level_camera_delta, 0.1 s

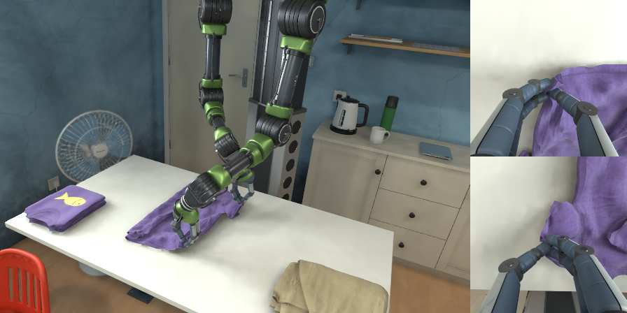R 80 733 1163, 4 100 -2, -93 4 37, 0, tips 0 -6 145, 12 5 148, -12 5 147. L -109 755 916, 4 100 -2, -91 5 41, 0, tips 0 6 146, 12 -4 147, -12 -6 147. Base. Camera 798, 3 42 91, 100 -7 0

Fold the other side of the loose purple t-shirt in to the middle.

R488479508498502494501t500525485i500477487m500477487 L491493501497501493501t500473483i500521488m500522488 B500500500
